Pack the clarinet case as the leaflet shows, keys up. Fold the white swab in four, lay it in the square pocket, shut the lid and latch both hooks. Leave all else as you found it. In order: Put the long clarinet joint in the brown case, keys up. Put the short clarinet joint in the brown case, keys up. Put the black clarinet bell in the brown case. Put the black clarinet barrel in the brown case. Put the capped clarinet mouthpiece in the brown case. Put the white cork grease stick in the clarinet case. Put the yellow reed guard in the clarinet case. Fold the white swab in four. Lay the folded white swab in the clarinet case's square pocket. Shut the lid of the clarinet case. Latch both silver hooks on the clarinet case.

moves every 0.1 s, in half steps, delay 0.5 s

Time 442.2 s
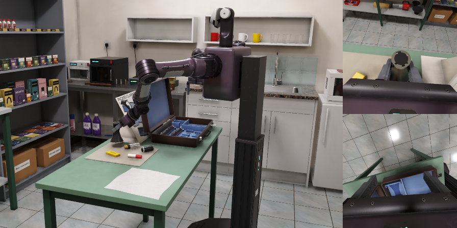C513 R546608868500600500586500448110e615523845 L425630725430569521527498596035e473539641

L578496499500472473500e479460566
L576498506500472473500e484454566
L574500513501474472500e490454563
L573502523504474472500e495458559
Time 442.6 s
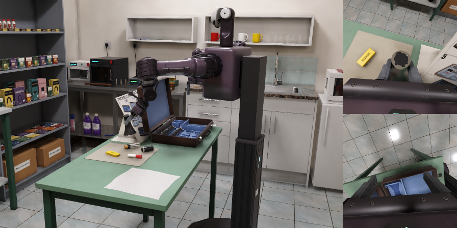C513 R546608868500600500586500448110e615523845 L440621721440580509512498599035e471538645

L569502531507474475500e496464552
L565502538508474473500e499470547
L563502545510474475500e497488538
L560500551510474475500e494508532
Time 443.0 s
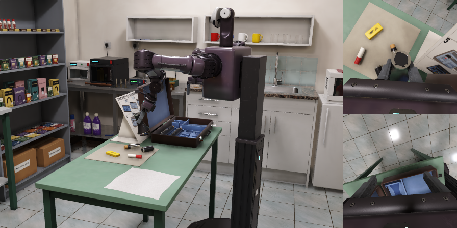C513 R546608868500600500586500448110e615524845 L456620721457590498491498600035e467529658

L560500554511474474500e496514531
L557500559512474475500e496514528
L557500565514476477500e496518531
L554498570515476478500
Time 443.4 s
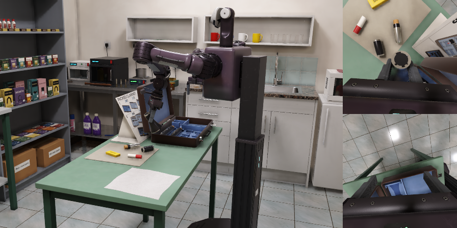C513 R546608868500600500586500448110e615523845 L471620728476597495471498596035e466521669

L551498576515474478500
L546498585516474479500
L543496597519474480500
L539496602521476481500e504528545
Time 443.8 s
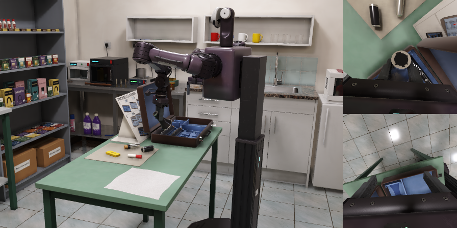C513 R546608868500600500586500448110e615523845 L484621740495600500452498588035e465523677

L537496602521476484500e506526548
L535496603521474484500e505534544
L532500603521476484500e508536547
L531506605521478484500e513552550
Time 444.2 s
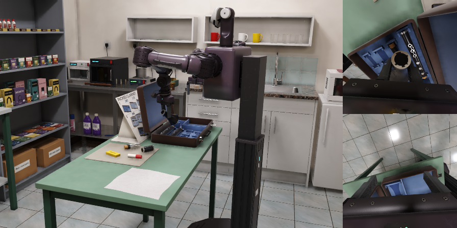C513 R547608868500600500586500448110e615523845 L495620758511599511436498577035e465529684

L527512603520478487500
L523520601520478490500
L517526601519478491500
L516532600517480492500
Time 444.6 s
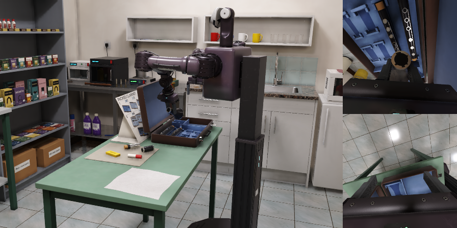C513 R547608868500600500586500448110e615523845 L505620784521593530420499560035e466537697

L513538597519482494500
L509542581517486495500e537544550
L506546560513488496500e535538541
L501544534
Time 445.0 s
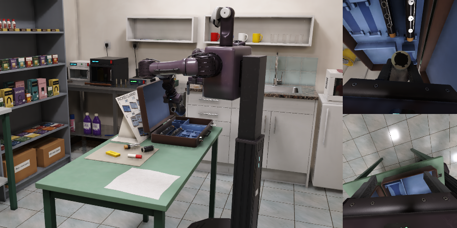C513 R546608868500600500586500448110e615523845 L510623805524586545412500548035e469546705

L500536508
L499520496501500501500
hold
L499500496
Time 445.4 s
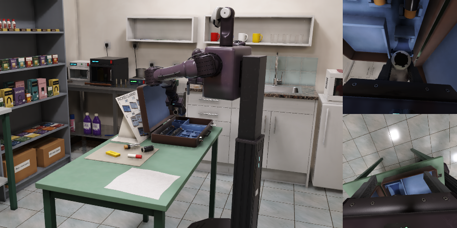C513 R547608868500600500586500448110e615523845 L514632826523579558407500536035e477557716

hold
hold
L502502496
L502508496
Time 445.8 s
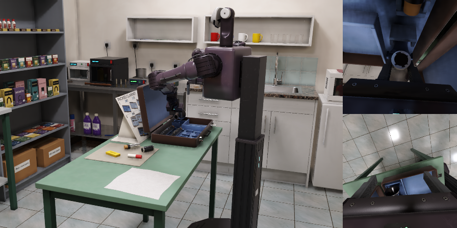C513 R546608868500600500586500448110e615523845 L514639831521577561406500533035e481562719

L500516497
L500520497503500500500
L501522499
L500524497500500500510
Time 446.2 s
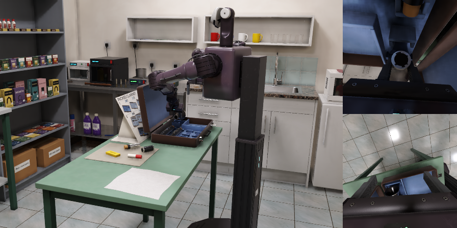C513 R546608868500600500586500448110e615523845 L514640831521577561406500533035e481562719

L502518496
L502512496
L503506497
hold
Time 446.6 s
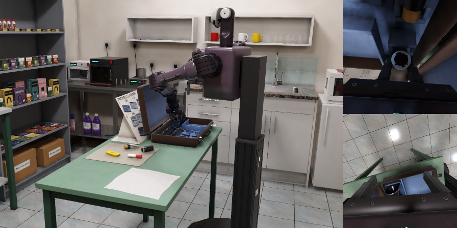C513 R546608868500600500586500448110e615523845 L514644831521576561406500533035e483565719

hold
hold
hold
hold
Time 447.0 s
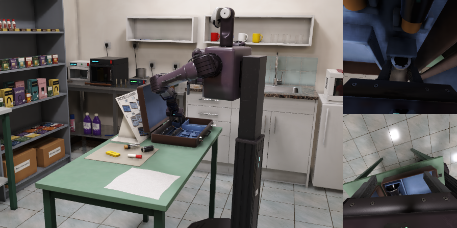C513 R546608868500600500586500448110e615523845 L514648831521576561406500533035e484566720

L498470489
L495442477500500500508e472468485
L489432453497504503500
L486442426493508504500
L481460406490510504500
L480482396487512504500e463466439
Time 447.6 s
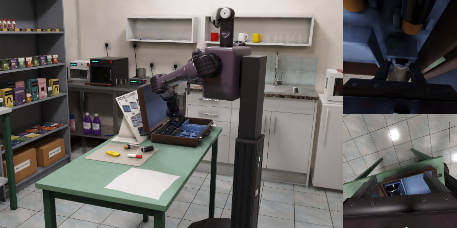C513 R546608868500600500586500448110e615523845 L514648831521576561406500533045e484567720

L479494392487514504500e469466439
L479498392486516505500
L478500390486516508500
L476502389486514508500
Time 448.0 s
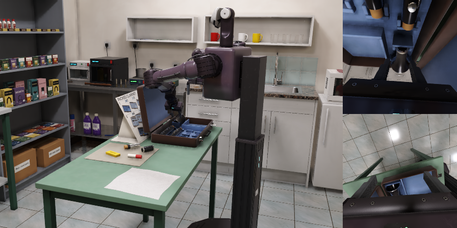C513 R547608868500600500586500448110e615523845 L511635819522579558407499536046e475559712

L474502388487514507500
L471502391487516507500e490470436
L469502393486516508500e494466443
L466502392485516511500e498472445
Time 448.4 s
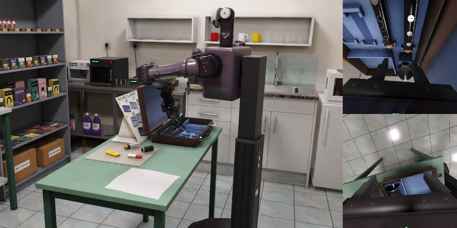C513 R546608868500600500586500448110e615523845 L505633793524586546412499547053e466550693

L466502392485516511500e501474445
L466502392485516511500
L463502395485518511500
L459502396485518511500
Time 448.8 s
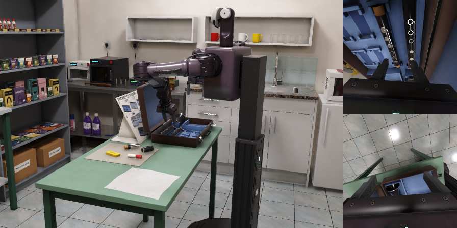C513 R546608868500600500586500448110e615523845 L499633772523590536417499555053e464546681

L456502396487516512500
L455502398488516514500e518478443
L453502399487518515500
L452504400487518515500
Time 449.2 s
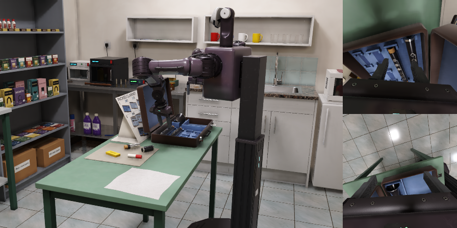C513 R547608868500600500586500448110e615523845 L492634749519595523424499565053e464540667

L453510407488518514500
L454514417488516514500
L463514436491512511500
L475510458494508508500
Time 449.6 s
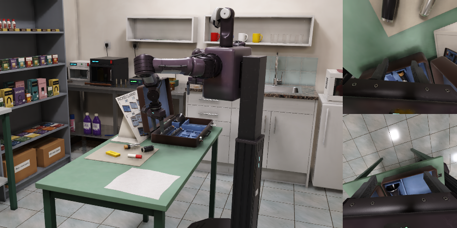C513 R547608868500600500586500448110e615524845 L480635724510599510435499576053e469535650

L488504478496504504500
hold
hold
hold
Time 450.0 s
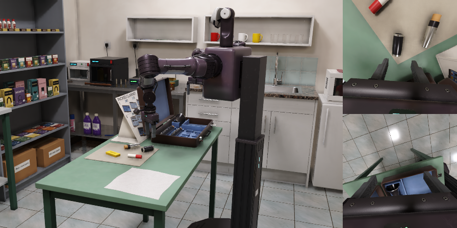C513 R546608868500600500586500448110e615523845 L470637707502600502445499583053e474535639

L501500499
hold
L501500499
hold
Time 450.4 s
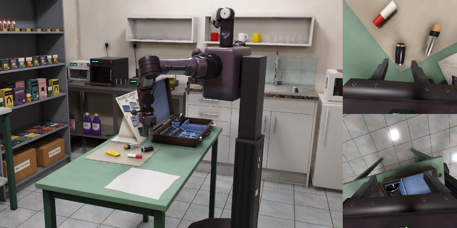C513 R546608868500600500586500448110e615523845 L468638704500600500446500584053e475535638

hold
L500536500
L500570500
L501572499
L501560499501500501472
L503544497
L503528497
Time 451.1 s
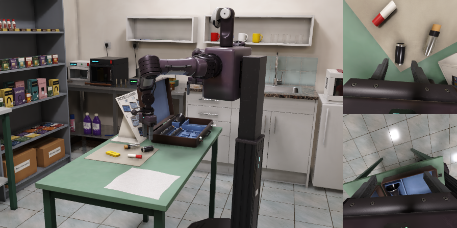C513 R547608868500600500586500448110e615523845 L468641705500600500446500584053e474536640

L500512497
hold
hold
hold
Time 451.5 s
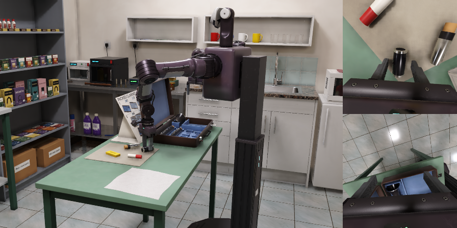C513 R546608868500600500586500448110e615523845 L469655705500600500446500584052e472542644

hold
L503472500
L507444505500498500500
L523430519500492500500
L541430536499486499500
L556448552499480499500
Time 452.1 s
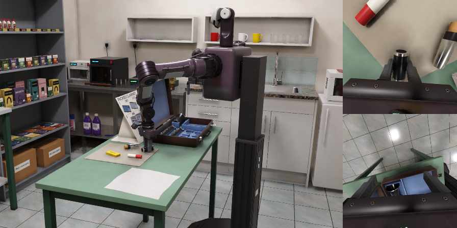C513 R546608868500600500586500448110e615523845 L468657705500600500446499584030e471542644

L565470562500474500500
L569488567500472500500
L572496567500472500500e471510592
L572498567501472499500e479510598
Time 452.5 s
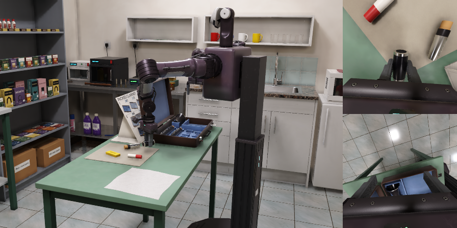C513 R546608868500600500586500448110e615523845 L471647707500600501444499583030e472539642

L571498565501472499500e486512600
L572500567500470500500
L572500567500470500500e502508615
L572502567501472499500e509498611
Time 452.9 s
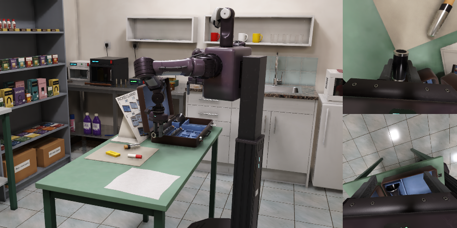C513 R546608868500600500586500448110e615523845 L484639720500600500430500571030e467539655

L568508562501472499500e520512601
L557522551500476500500e522528583
L542536537500484500500e520532560
L522538518501492499500
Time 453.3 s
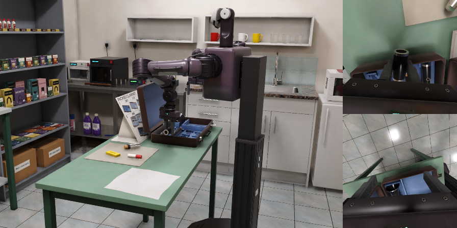C513 R547608868500600500586500448110e615524845 L502639737500600500415500552030e464542684

L506530503
L499518499
hold
hold
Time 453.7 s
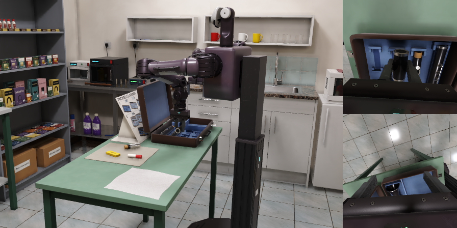C513 R547608868500600500586500448110e615523845 L515642749500600500407500537030e467545700

hold
hold
hold
L500496494
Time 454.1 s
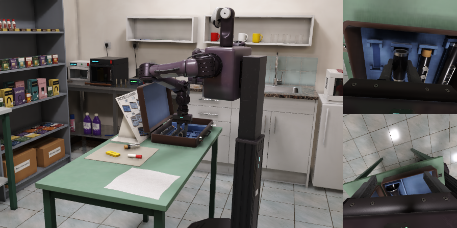C513 R546608868500600500586500448110e615523845 L517649752500600500406500533030e469550704

hold
L500498497
hold
hold
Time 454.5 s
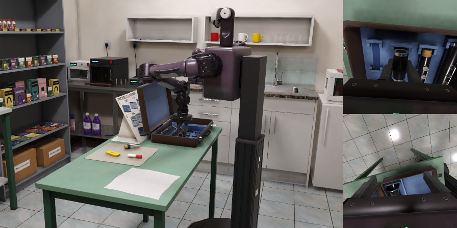C513 R547608868500600500586500448110e615523845 L517649752500600500406500533030e469550704

L501504499500498500500
L501510499
L500520497
L500526497500500503510
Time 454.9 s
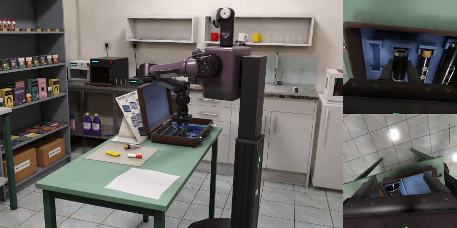C513 R547608868500600500586500448110e615523845 L517648751500600500406500533030e469549704

L501522499
L501514499
L500506497
L502502496
hold
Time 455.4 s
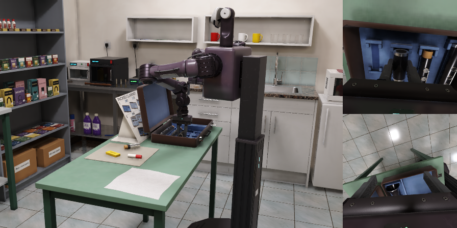C513 R547608868500600500586500448110e615523845 L517651752500600500405500533030e470551704

hold
hold
hold
L500470497
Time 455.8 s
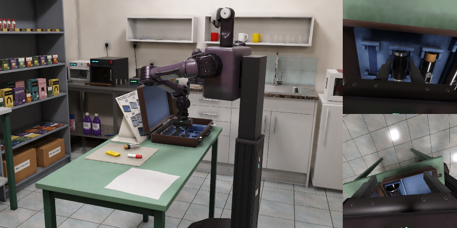C513 R547608868500600500586500448110e615523845 L517655752499600500405499532040e471553705

L497438494501502499509
L482422481501508499500e483444472
L465422462500518500500e479414459
L446442447500526500500e479422435
L429468437500532500500e481448409
L416486436500534500500e489474399
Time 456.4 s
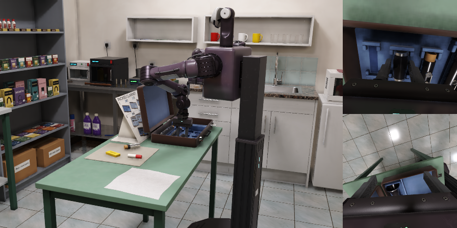C513 R546608868500600500586500448110e615523845 L517652751499600500405499533040e470552705

L411496441500532500500e496492398
L407498446500532500500e503492405
L406498451499532501500
L406500456499530501500
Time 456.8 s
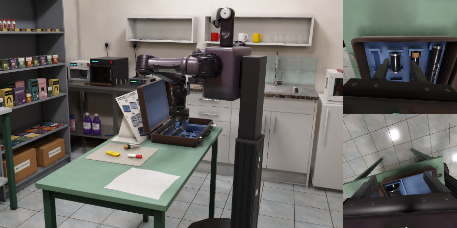C513 R547608868500600500586500448110e615523845 L510637745499600501410499544049e466537694

L403500459500528500500
L400500462500526500500
L401504463500526500500
L408506468500524500500e505492487
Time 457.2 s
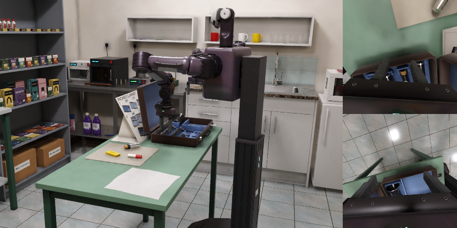C513 R546608868500600500586500448110e615523845 L488635731500600501426500567049e465532667

L416508474500520503500e501490499
L434506482500516503500e498498504
L455506487500512500500
L479504492
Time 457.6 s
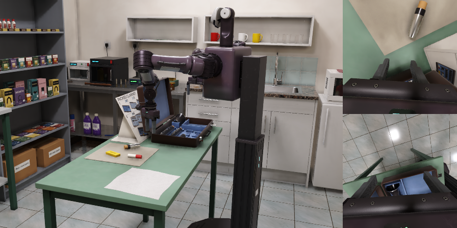C513 R547608868500600500586500448110e615523845 L466635723500600500441500581049e467531656

hold
L500498497
hold
L501504499
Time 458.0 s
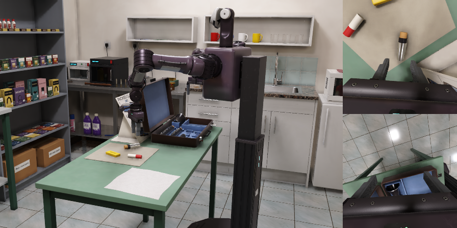C513 R546608868500600500586500448110e615524845 L450637718500600500453500588049e467530656

L501536499e494530514
L500568497e492548518
L500574497500502500500e492548521
L500560497500502503472e497548514
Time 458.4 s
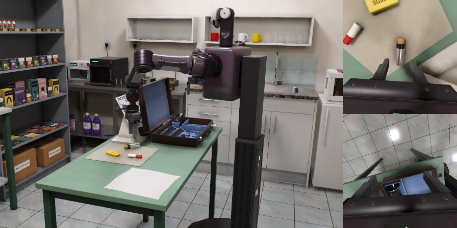C513 R546608868500600500586500448110e615523845 L447638717500600500455500589049e467530656

L501542499
L503530497
L501512499
L501502499
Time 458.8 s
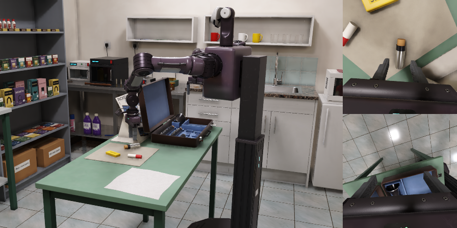C513 R547608868500600500586500448110e615523845 L447645717500600500455500589049e466535658

hold
hold
hold
hold
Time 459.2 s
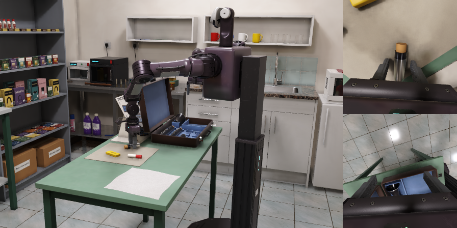C513 R546608868500600500586500448110e615523845 L447656717499600500455500590045e466543660

L504470499
L513442502500498500500
L542436510500492500500
L573444520499488499500
L588454528500486500500
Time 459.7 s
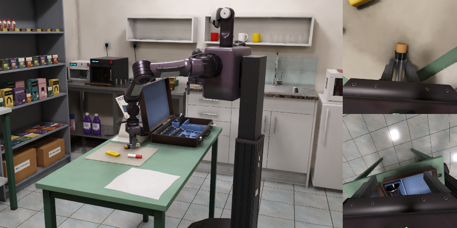C513 R546608868500600500586500448110e615523845 L447656717499600500455500590026e466543660

L594468531501486499500
L596480534500484497500e490498534
L597488538499482499500e485500552
L596494542500482500500e486506562
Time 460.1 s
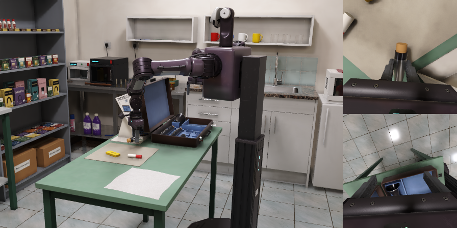C513 R546608868500600500586500448110e615523845 L456644720499600500451500587026e467538656

L596498545500482500500
L591498549500480500500
L590500553501480499500
L587500559501478499500e507506605
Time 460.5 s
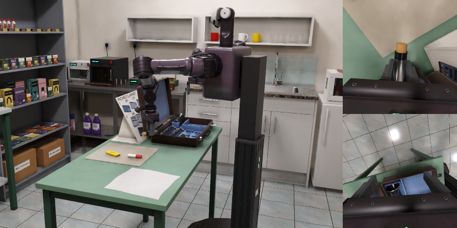C513 R546608868500600500586500448110e615523845 L474639727500600500442500581026e466538659

L582500563501478499500e515492614
L576498568500476500500
L573498571500476500500e531506605
L566498578501474499500e541494604
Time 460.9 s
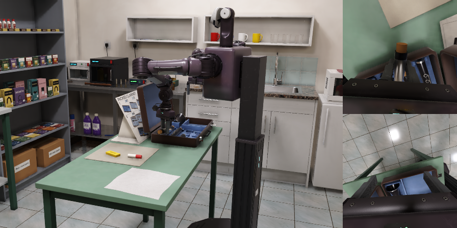C513 R547608868500600500586500448110e615523845 L497639739499600500430500571026e464542680

L559500585501474499500e545502594
L551504589500474500500e550518584
L543508588501476501500e553522576
L529520576503478500500e550520563
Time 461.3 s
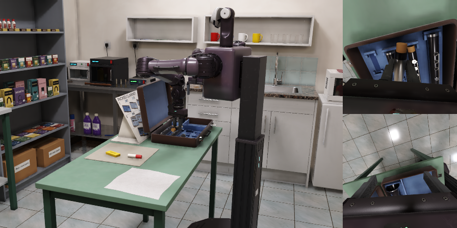C513 R547608868500600500586500448110e615523845 L512639752500600500419500559026e467542699

Re494496500 L517534560501482499500e542526546
L508536533
L501532507
L499518496501500501500
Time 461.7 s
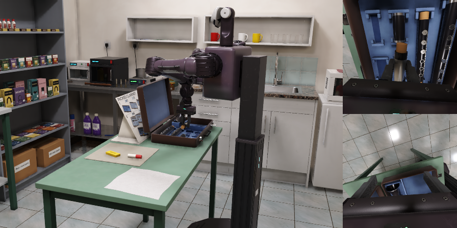C513 R547608868500600500586500448110e615523845 L525640772500600499409500542026e477543720

hold
hold
hold
L500502497
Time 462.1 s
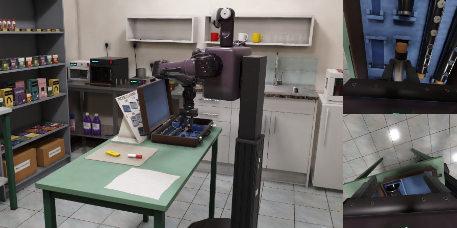C513 R547608868500600500586500448110e615523845 L528647783500600500406500533026e486548730

L500508497499502501500
L502518496
L502526496500500500510
L500522497
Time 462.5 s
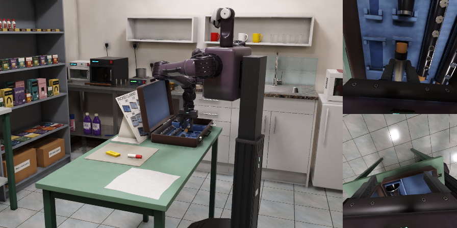C513 R547608868500600500586500448110e615523845 L528648783500600500406500533026e486549730

L500514497
L500506497
hold
hold
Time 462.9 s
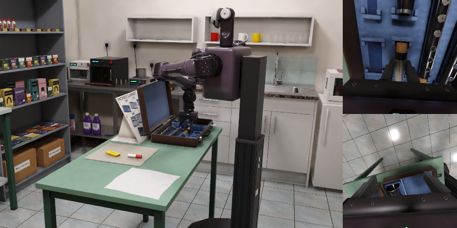C513 R547608868500600500586500448110e615523845 L528652783499600499406500534026e487551731

hold
hold
L499470496
L496440490500504500504
